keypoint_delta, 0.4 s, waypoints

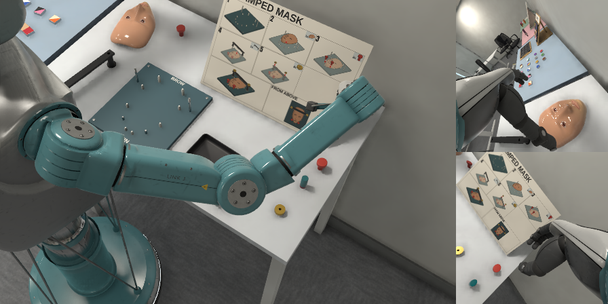R 274 927 688, 0 100 0, 27 0 96, 44, tips 15 17 124, 24 76 125, 6 76 125. L -272 973 1219, -4 100 1, 95 4 -30, 96, tips 15 26 114, 22 -121 115, 4 -121 116. Base. Camera 1154, 1 84 54, 100 -2 0

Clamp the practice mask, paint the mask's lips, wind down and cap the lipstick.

R500603501499501495501501504t500500500i500500500m500500500 L501603500500499500500499500t500501499i500500500m500500500
